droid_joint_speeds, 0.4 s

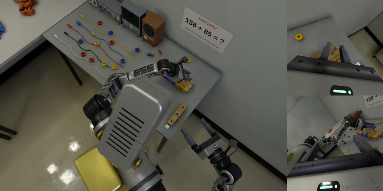R joints 27 32 -5 132 -72 68 0, 331 -62 320, 4 100 -7, 90 -7 -44, 110. L joints 32 34 -22 101 -135 66 0, 581 196 101, 68 -36 -64, -47 -88 0, 30. Torso joints 350. Base. Camera 45 -114 1092, 23 33 -92, 83 -56 1

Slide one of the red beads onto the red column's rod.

[0.00, 0.00, 0.00, 0.00, 0.00, 0.00, 0.00, 0.00, -0.28, 0.25, 0.18, 0.39, 0.09, 0.04, 0.12, 0.73, 0.000, 0.000, 0.000, 0.000]
